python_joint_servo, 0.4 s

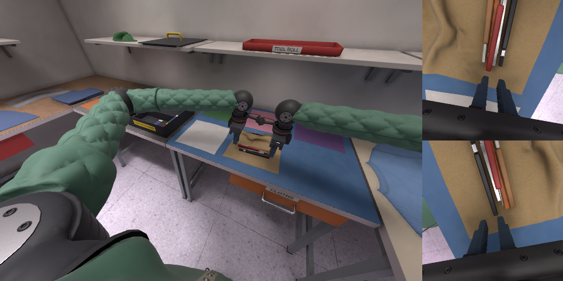R joints 93 35 -96 116 89 -85 -7, 661 -33 811, 1 0 -100, 100 -4 1, 19. L joints 84 45 -86 118 85 -91 -20, 675 139 812, 1 0 -100, -100 3 -1, 17. Torso joints 505. Base. Camera 140 35 1272, 69 31 -66, 41 -91 0
right.servo_j([1.615, 0.605, -1.679, 2.024, 1.546, -1.475, -0.117])
right.gripper.move(0.019)
left.servo_j([1.471, 0.793, -1.506, 2.054, 1.487, -1.594, -0.341])
left.gripper.move(0.017)
torso.move(0.505)
base.move(0.000, 0.000, 0.000)

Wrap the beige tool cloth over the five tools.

right.servo_j([1.637, 0.665, -1.705, 2.150, 1.505, -1.461, -0.049])
left.servo_j([1.473, 0.868, -1.513, 2.186, 1.454, -1.577, -0.285])
left.gripper.move(0.020)
torso.move(0.502)
